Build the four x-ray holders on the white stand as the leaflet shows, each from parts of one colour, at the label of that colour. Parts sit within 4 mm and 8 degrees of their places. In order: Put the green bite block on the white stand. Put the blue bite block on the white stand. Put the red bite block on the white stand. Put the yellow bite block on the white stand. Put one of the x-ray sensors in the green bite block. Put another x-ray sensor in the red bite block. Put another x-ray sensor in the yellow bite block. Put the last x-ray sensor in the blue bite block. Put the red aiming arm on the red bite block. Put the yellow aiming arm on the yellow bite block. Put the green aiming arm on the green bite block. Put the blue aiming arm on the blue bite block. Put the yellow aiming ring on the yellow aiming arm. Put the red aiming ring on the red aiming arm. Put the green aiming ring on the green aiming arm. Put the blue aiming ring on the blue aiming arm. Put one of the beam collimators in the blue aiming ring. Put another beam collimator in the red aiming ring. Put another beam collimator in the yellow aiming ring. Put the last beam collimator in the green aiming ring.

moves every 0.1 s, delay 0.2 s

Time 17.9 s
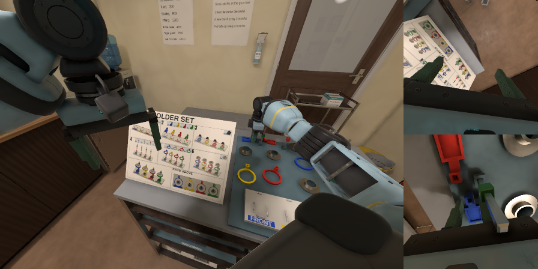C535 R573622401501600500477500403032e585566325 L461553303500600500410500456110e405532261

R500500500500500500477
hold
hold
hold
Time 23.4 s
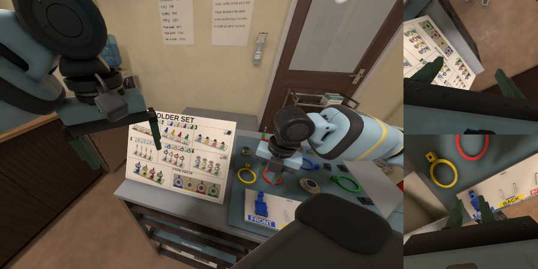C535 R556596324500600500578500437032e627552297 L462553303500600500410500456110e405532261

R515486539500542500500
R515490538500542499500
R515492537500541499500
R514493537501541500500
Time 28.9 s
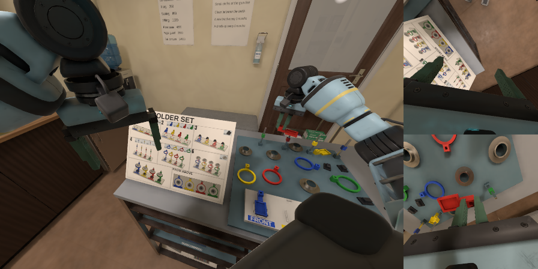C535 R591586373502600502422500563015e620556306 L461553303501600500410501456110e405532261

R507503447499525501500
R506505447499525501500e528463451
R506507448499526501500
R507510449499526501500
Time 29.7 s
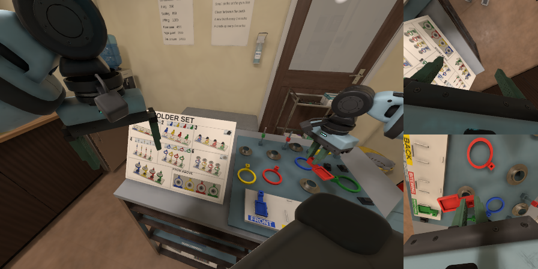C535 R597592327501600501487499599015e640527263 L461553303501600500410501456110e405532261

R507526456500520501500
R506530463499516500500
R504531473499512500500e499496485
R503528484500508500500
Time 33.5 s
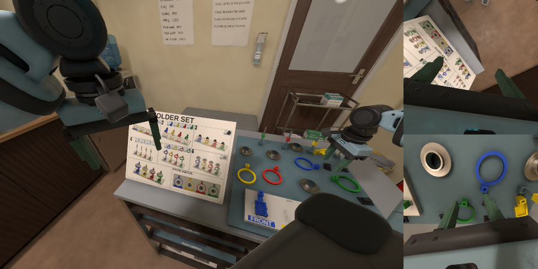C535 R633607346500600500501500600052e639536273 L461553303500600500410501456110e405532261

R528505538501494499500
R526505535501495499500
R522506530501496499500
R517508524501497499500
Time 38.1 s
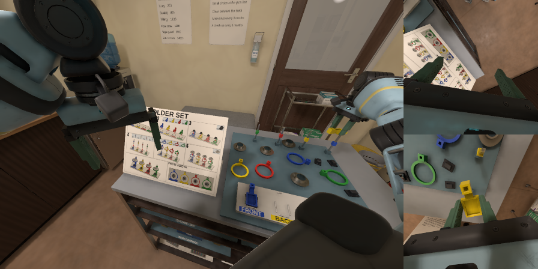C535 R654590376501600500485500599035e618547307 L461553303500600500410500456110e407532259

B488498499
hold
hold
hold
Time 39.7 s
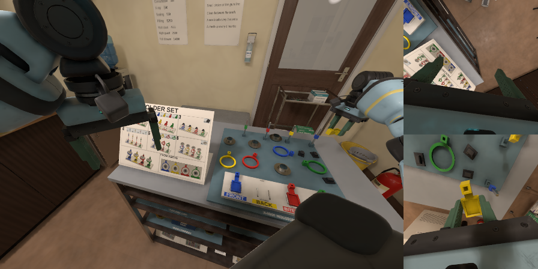C535 R648589372502600501470500595035e627550298 L461553303500600500410500456110e405532261

R462498478499463500500
R461499478499459501500
R463500479499458501500
R465501480499457501500
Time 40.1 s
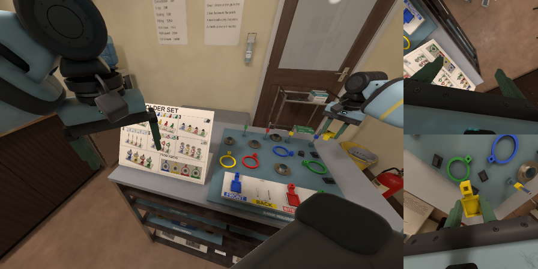C535 R632588363502600501428501569035e634545286 L461553303501600500410500456110e405532261

R467502481499457501500
R468503482500457500500e504498491
R470503483500457500500
R471502484499457500500
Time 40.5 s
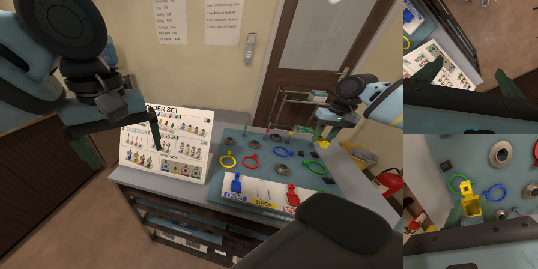C535 R617588355502600500401502511035e637542280 L461553303500600500410500456110e405532261

R471503483499457500500
R472504484499458501500
R472504484499458501500
R472504485500458500500
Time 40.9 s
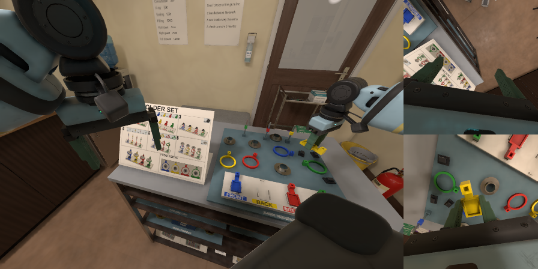C535 R604590347502600501415502447035e637541278 L462553303500600500410500456110e405532261

R473505485500458500500
R473506484499458500500
R472507484499458500500
R472508485500458500500
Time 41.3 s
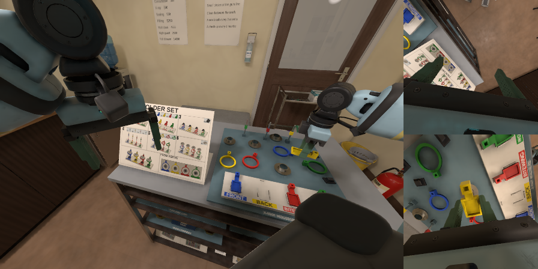C535 R592592341501600500465501406035e637541279 L462553303500600500410500456110e405532261

R472508485500458500500
R471509484500458501500
R471511483499458501500
R470514482499458500500
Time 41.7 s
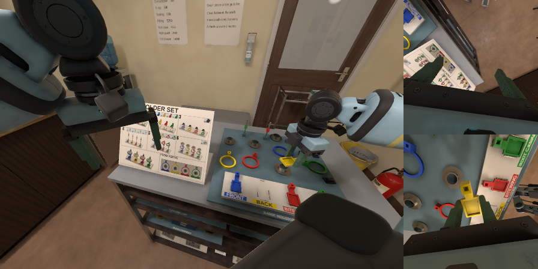C535 R579595334501600501530500405035e636543283 L462553303500600500410500456110e405532261

R468518482500458500500
R470523483500460500500
R475527486499465500500
R481527490499473500500
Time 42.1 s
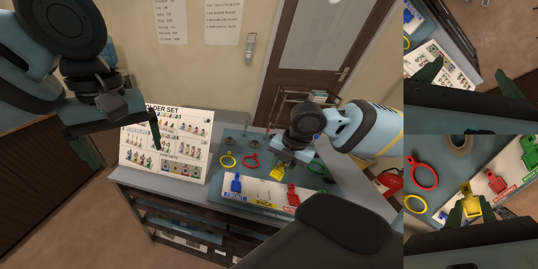C535 R565602326501600500581500442035e632548290 L462553303500600500410500456110e405532261

R490523495500484501500
R497516498500492501500
R500507499
hold
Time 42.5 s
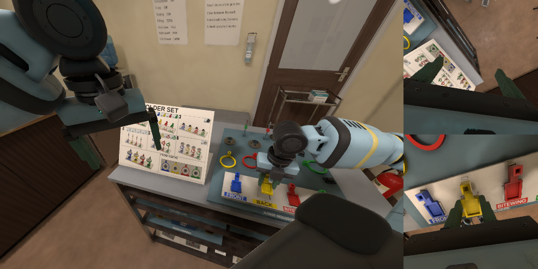C535 R558613322500600499596500473035e630553294 L462553303500600500410500456110e406532261

R500500500
hold
R500501500
R499505500501500499500
R499508500
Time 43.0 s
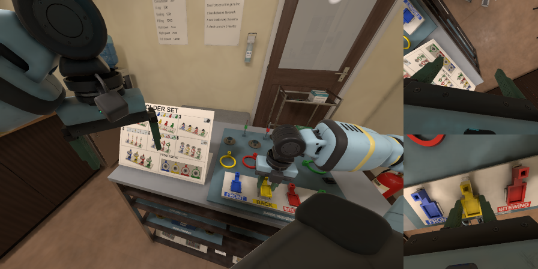C535 R558614322500600499597500475035e630553294 L462553303500600500410500456110e405532261

R499509500
R500508500
R500506500
R500503500
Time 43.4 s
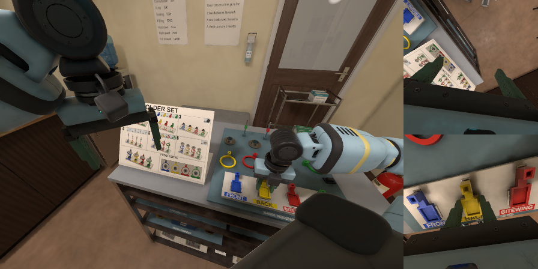C535 R558618322501600500597499475035e629554295 L462553303500600500410500456110e405532261

R500504500
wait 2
R500500500
R500497500
R500494500
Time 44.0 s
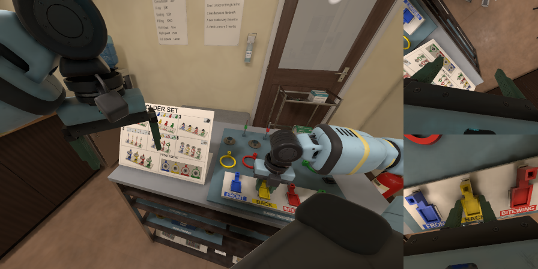C535 R558618322501600500597499475035e629554295 L462553303500600500410500456110e405532261

R500493500
R500494500
R500495500499499500500
hold
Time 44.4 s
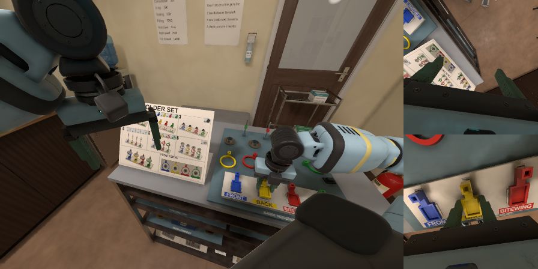C535 R558616322501600500597499475035e629554295 L462553303500600500410500456110e405532261

hold
hold
R500504500500501501500
R501507500501501501500
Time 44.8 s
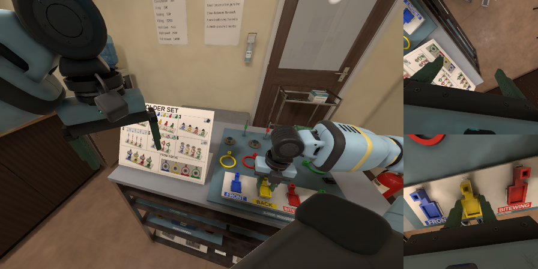C535 R558615322501600500597499475035e629554295 L462553303500600500410500456110e405532261

R501508500
R500507500
R500505500
R500504500
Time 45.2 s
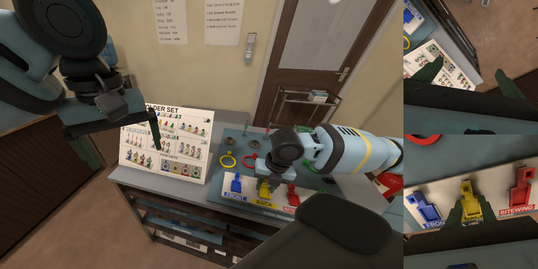C535 R558618322500600500597500475035e629554294 L462553303500600500410500456110e405532261

hold
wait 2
R501501500
R501498500
R500494500
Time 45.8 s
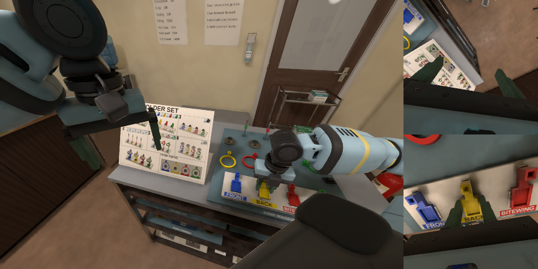C535 R558618322500600500597500475035e629554294 L462553303501600500410501456110e406532261

R500492500
R500494500
R499496500
hold
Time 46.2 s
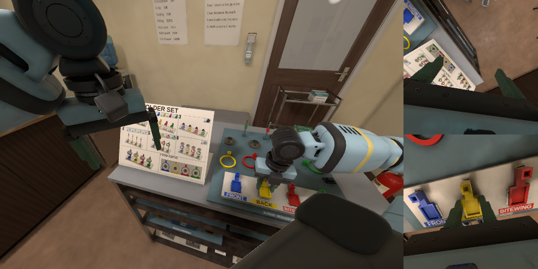C535 R558616322500600500597500475035e630553294 L462553303500600500410500456110e405532261

R500499500
hold
hold
R500503500499501500500
R500507500
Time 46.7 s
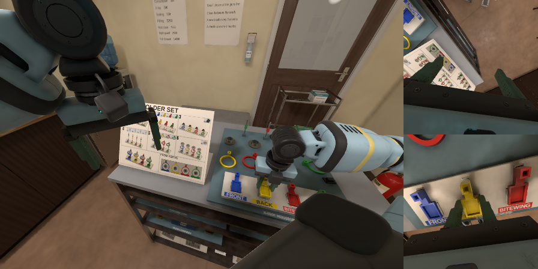C535 R558615322500600500597500475035e629553294 L462553303500600500410500456110e405532261

R500508500
R500507500
R500505500
R500504500
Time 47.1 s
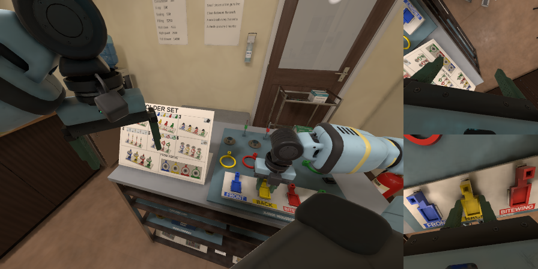C535 R558618322500600499597500474035e629554294 L462553303500600500410500456110e405532261

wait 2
R500502500
R500501500499500500511
R500500500
hold
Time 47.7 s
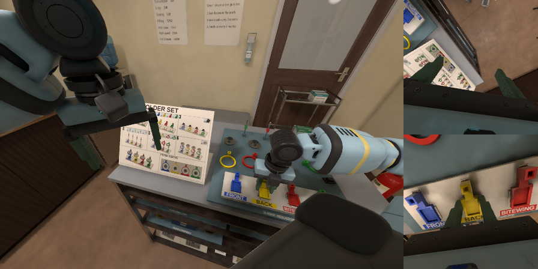C535 R558618322500600500597500474035e629554295 L462553303500600500410500456110e405532261

hold
R500498500
R501490500
R505482498501503500500
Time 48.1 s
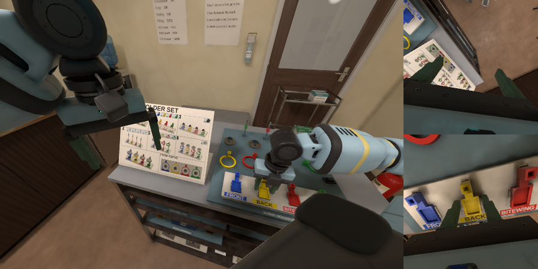C535 R558618322500600499597500474046e629554295 L462553303500600500410500456110e405532261

R520481492500514499500
R537484486500525499492
R546490483500533500500
R548494482500538500500e518458444
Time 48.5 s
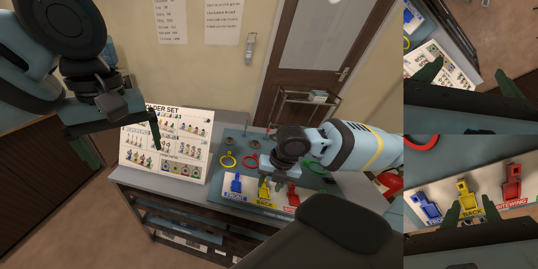C535 R564611319501600499592499460046e635544285 L462553302501600500410501456110e406532261

R547497482500540500500
R546499482500541500500
R547501482500540500500
R548502483500539500500e497477453
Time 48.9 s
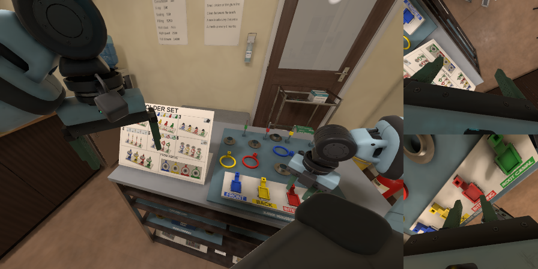C535 R585609311500600500554500416038e640526261 L462553303501600500410501456110e405532261

R548504483500537500500e495482458
R546505483499533500500e495487464
R543506484499527500500
R536507486500520500500
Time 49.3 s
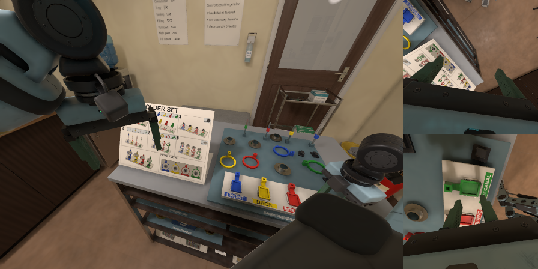C535 R606610303500600500498500400038e638518242 L462553303501600500410501456110e405532261

R528506490500513499500
R519504494500508499500
R509502497
R503501499
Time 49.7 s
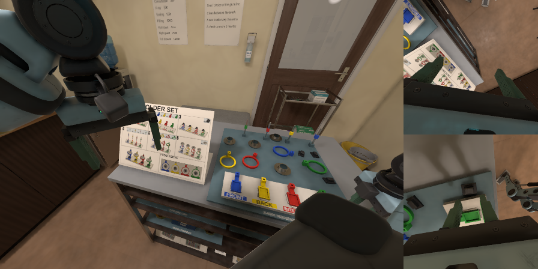C535 R621613298500600500470500404038e636516235 L462553303501600500410501456110e405532261

hold
R500500500
R499501500
R499504501500502500500
R499508501500504500500
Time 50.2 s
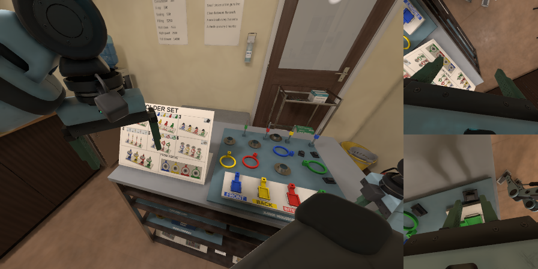C535 R622613297500600500469500405038e636516235 L462553303500600500410500456110e405532261

R499511501
R499513500
R500511500
R500507500
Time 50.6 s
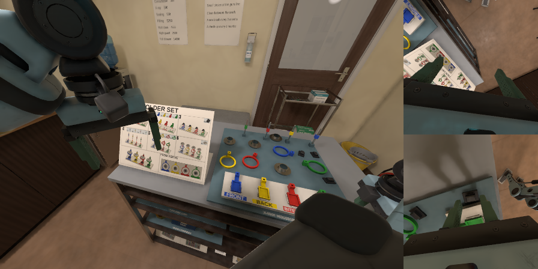C535 R622617298500600500465500406038e637517238 L462553303500600500410500456110e405532261

R500504500
hold
hold
R500500500500500500477
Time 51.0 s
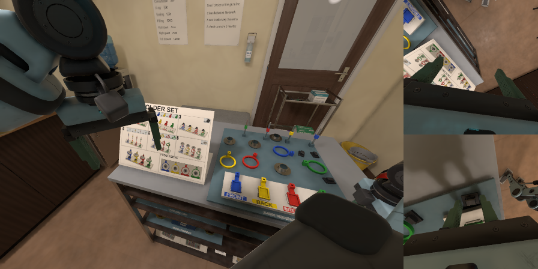C535 R622620298500600500465500406038e637518239 L462553303500600500410500456110e405532261

hold
hold
hold
hold
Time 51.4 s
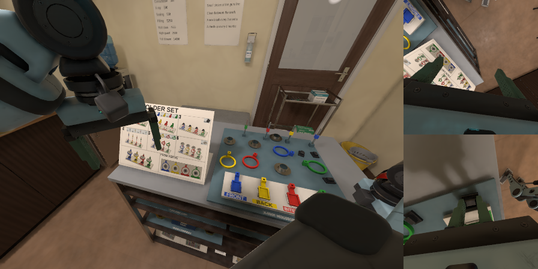C535 R622620298500600500465500406021e637518239 L462553303500600500410500456110e405532261

R500500500500500500493
R500500500500500500504
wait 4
R500489500e499499493
R497479501e497496489
R484478507500497500500
R471483513500495500500
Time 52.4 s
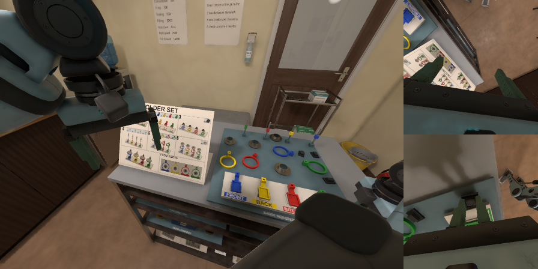C535 R621616298500600500465500406021e637517236 L461553303500600500410500456110e405532261

R467491515499494500500
R470498514500494500500
R479503510
R488506505500498501500
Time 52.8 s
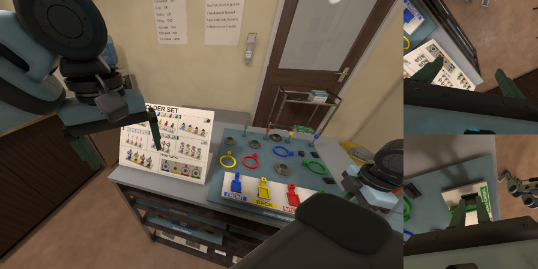C535 R608611304500600500474500404021e638518244 L462553303500600500410500456110e405532261

R494504502
hold
R500500500
hold
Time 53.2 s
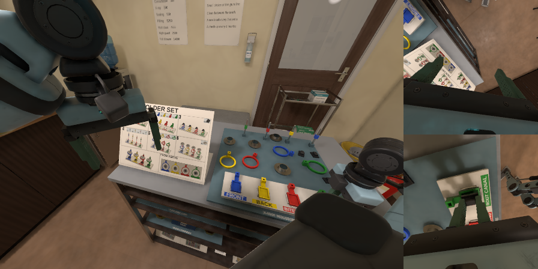C535 R605612305500600500475499403021e638519248 L462553303500600500410500456110e405532261

hold
R501503500
R501506501
R500507501
R500506500
R500505500500500499500
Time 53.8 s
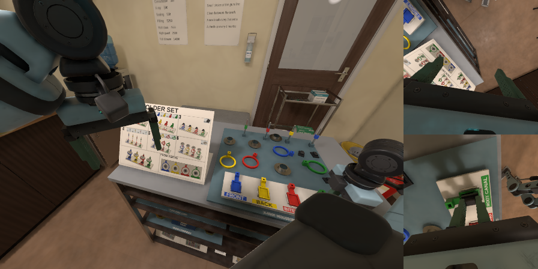C535 R605614306499600500475499403021e639520249 L462553303500600500410500456110e405532261

R500505500
R500505500
hold
hold
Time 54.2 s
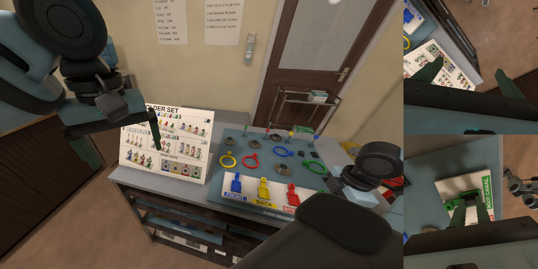C535 R605616306500600500475500403021e639520250 L462553303500600500410501456110e405532261

R500500500
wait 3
R500500500500500500510
R500500500500500500507
hold
hold
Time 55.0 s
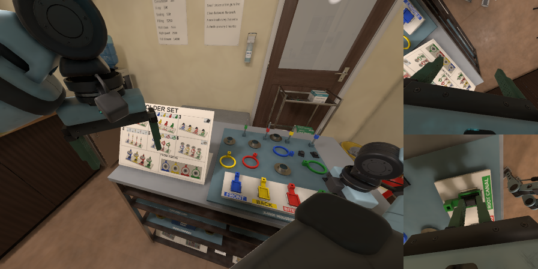C535 R605616306500600500475500403029e639520250 L461553303500600500410500456110e405532261

R500499500
R502491502
R504481505500499500500
R515482517500497500500
R528490531500495500503
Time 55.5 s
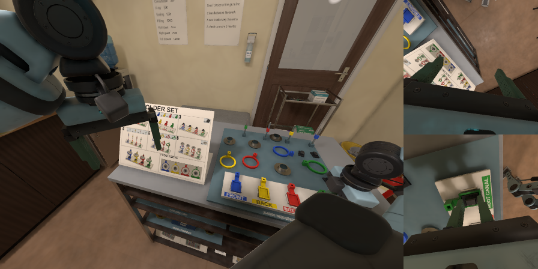C535 R606613306500600500475500403028e638519248 L461553303500600500410500456110e405532261

R535498539500493501500
R537503541500492500500e505517521
R534506537500493500500e504519522
R529508532501495500500
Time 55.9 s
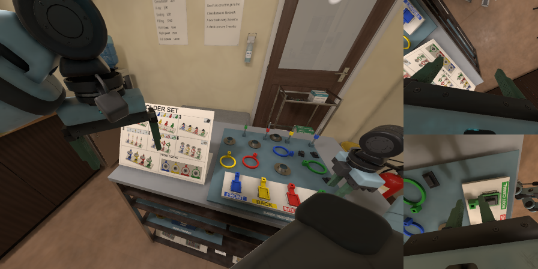C535 R618610320500600500484499401031e639523255 L461553303500600500410500456110e405532261

R523508525501496499500
R516507518
R508505510
hold
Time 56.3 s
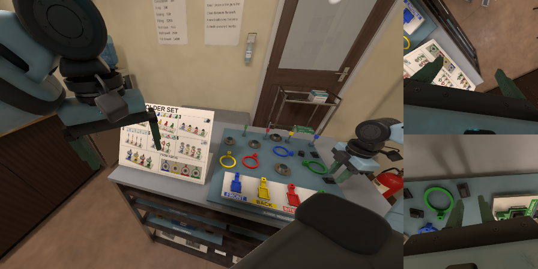C535 R630613333500600500492500400031e640529263 L461553303500600500410501456110e405532261

hold
R500504499
R501508499
R500512500
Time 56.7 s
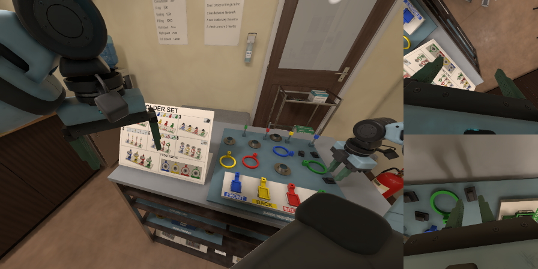C535 R631614334501600500491500400031e640529264 L461553303500600500410500456110e405532261

R500513500
R500511500
R500508500
R500505500
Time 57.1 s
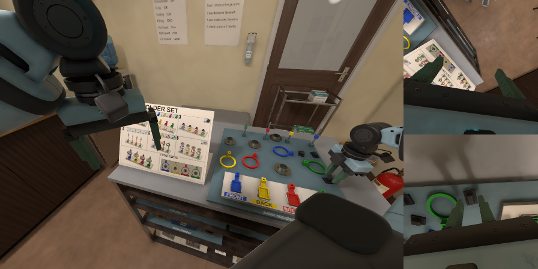C535 R632619334501600500492500400031e640531265 L462553303500600500410500456110e405532261

hold
hold
R500500500500499500478
hold
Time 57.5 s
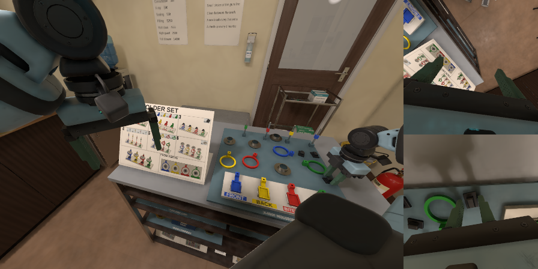C535 R632621334501600500491500400031e640531266 L462553303500600500410500456110e405532261

hold
hold
hold
hold
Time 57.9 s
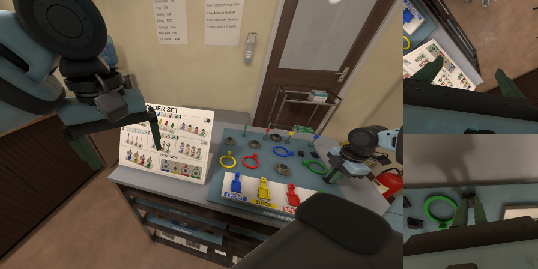C535 R632621334501600500492500400013e640531266 L461553303500600500410500456110e405532261

R500500500500500500495
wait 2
R497488499500498500500
R493477497500493500500
R480473491500484500500
R466474485499475500500
R458480481499467500500e501495488
